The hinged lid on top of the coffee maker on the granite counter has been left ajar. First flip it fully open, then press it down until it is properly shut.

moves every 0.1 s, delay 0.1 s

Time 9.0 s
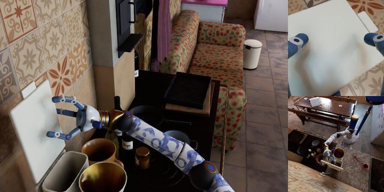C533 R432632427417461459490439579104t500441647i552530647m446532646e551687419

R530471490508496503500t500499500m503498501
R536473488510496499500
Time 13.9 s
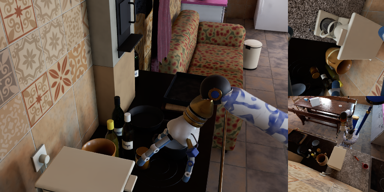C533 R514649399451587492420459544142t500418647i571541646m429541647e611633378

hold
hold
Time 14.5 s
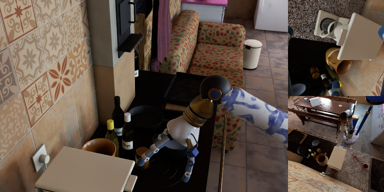C533 R514649399451587492420459544142t500418647i571541646m429541647e611633378

done
